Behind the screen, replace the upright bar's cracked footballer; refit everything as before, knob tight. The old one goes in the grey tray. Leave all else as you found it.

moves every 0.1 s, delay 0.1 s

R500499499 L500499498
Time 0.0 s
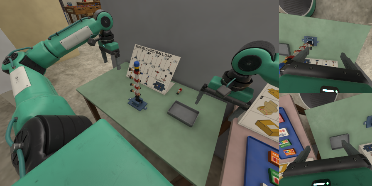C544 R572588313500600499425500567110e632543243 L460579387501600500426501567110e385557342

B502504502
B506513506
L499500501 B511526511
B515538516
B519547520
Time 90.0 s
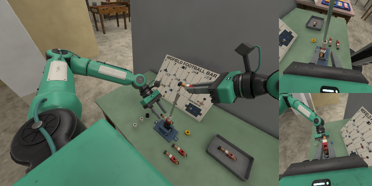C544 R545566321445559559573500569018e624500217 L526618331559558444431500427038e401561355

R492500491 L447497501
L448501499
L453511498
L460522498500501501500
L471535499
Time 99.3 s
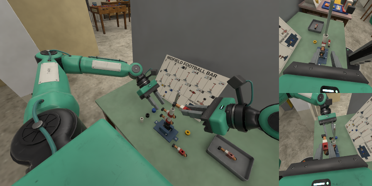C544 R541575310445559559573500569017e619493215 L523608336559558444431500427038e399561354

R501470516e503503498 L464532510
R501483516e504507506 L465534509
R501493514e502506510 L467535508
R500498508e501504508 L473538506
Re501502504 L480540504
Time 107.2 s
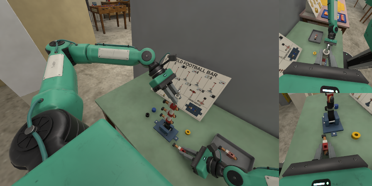C544 R552647296444559559573500569017e638548232 L540586324559559444431500428019e415552362

R498458502 L499512499
R496452505 L499505499
R494450508e490456495 L500501498500500500519
R494450510 L500500499
R493450511 L499500500
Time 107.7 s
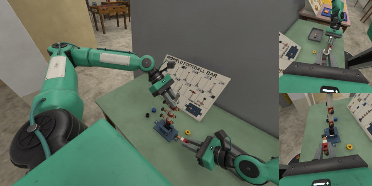C544 R550623300444559559573500569017e634524229 L540592324559559444431500428038e415555363

R493451511 L494499505
R494450510 L488498510500500500505
R494450510 L479503518
R493450510 L474512523
R493450511 L475526523
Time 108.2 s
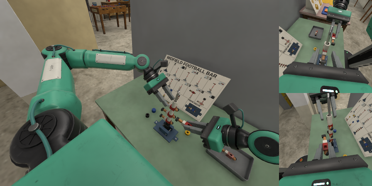C544 R547596306444559559573500569017e627505221 L532595332559558444431500428043e406557359

R494450511 L478537521
R495451511 L480543520501500501500
R495453510 L480545519
R494460511e494491493 L480546519
R493470512e495495500 L480546519
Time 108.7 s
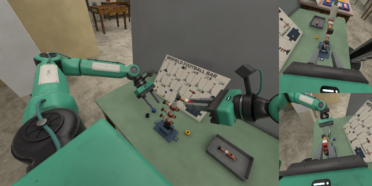C544 R544571313444559559573500569017e622495213 L521618344559559444431500428043e400563354

R493483513e495498508 L480545519
R493493512e495500512 L481542518
R495498507e497501510 L486533513
Re500501504 L491521508
L496509503
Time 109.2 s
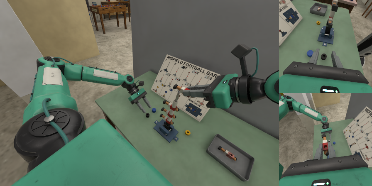C544 R541566318444558559573500569017e619494216 L513637352559558444431500427043e400566354

hold
hold
hold
R497500507500500499500 L501505498
R494499514 L503512496
R493500517 L505518494
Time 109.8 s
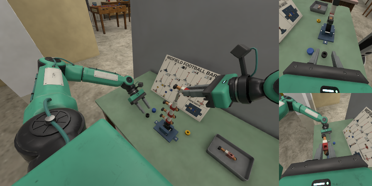C544 R540567320445559559572499569017e617493220 L512640352559559445431500427043e401568355

R494500516 L506521493
R495501510 L505517494
R497502505 L503511495
R499504501 L501505497500500500500
R500505499 L500501498500500500477e505499503
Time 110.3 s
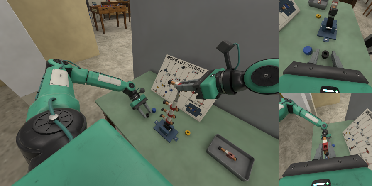C544 R538568327445559559573500569017e615494225 L515649350559559444431500427043e405571356

R500505498 L501499499
R500505498
R500503498 L500499499
hold
R500500499
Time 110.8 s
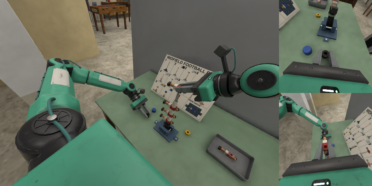C544 R538570327445559559573499569017e616495226 L515649350559559444431500427023e405570357

hold
hold
R500499498
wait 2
R500507498 L500492499
R500516499 L500482499
R500525499 L501468499
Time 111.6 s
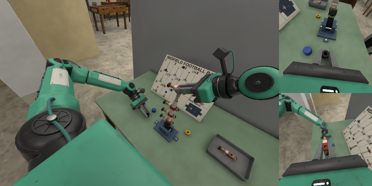C544 R538573327445559559573499569017e616495227 L515647350559559444431500427023e405570357

R500530498 L502457497
R501523498 L503451495
R500514498 L504449493
R500506498 L507449490
R501502498500500500518 L509450488
